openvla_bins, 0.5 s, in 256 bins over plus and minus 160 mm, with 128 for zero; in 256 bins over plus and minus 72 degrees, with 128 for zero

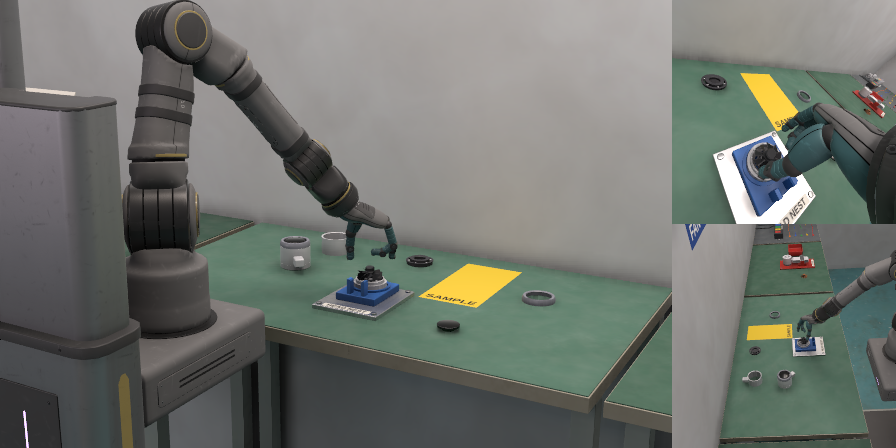R 60 51 1736, 0 84 54, 100 0 0, 44, tips 12 5 106, 14 76 107, 4 45 91. Base. Camera 598, 0 -96 -27

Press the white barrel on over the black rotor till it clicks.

128 128 128 128 128 128 255 128 125 127 131 132 127 130 146 131 128 128 128
